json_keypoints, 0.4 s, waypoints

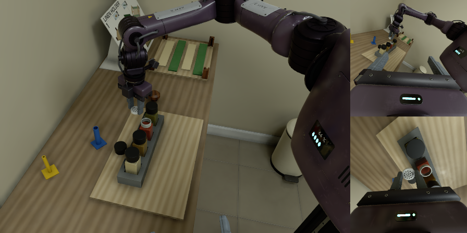R 454 -473 150, 1 0 -100, -69 72 -1, 33. L 396 67 370, -18 -97 -16, -89 9 44, 110. Camera 473 238 805, -16 -70 -70, -99 16 7
{"right": {"points": [453.0, -472.8, 269.8, 472.3, -492.2, 150.0, 435.4, -453.6, 149.7]}, "left": {"points": [416.8, 183.8, 389.5, 337.4, 73.1, 398.3, 453.7, 61.5, 341.4]}}

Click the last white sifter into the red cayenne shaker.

{"right": {"points": [422.7, -431.3, 279.3, 441.8, -441.9, 159.3, 403.2, -421.3, 159.3]}, "left": {"points": [416.7, 184.1, 389.4, 337.4, 73.4, 398.2, 453.8, 61.8, 341.4]}}
